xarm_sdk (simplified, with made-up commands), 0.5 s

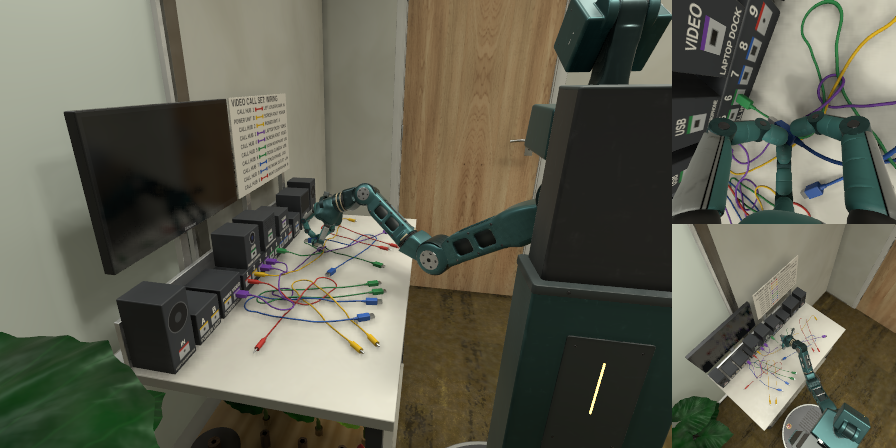R 355 619 66, 6 51 -86, -7 -85 -51, 10, tips 0 -5 130, 15 9 137, -16 9 138. Base. Camera -713 287 535, 91 22 -35, 22 -97 -1
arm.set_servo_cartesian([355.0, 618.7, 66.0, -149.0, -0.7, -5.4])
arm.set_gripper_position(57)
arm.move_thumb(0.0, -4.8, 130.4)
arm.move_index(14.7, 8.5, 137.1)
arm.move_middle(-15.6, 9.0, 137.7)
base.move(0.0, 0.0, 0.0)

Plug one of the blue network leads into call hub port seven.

arm.set_servo_cartesian([311.3, 544.7, 64.8, -149.3, -0.4, 22.5])
arm.set_gripper_position(2)
arm.move_thumb(0.0, -4.2, 130.3)
arm.move_index(-4.3, -1.5, 122.1)
arm.move_middle(4.4, -1.0, 121.7)
base.move(0.1, 0.0, 0.0)
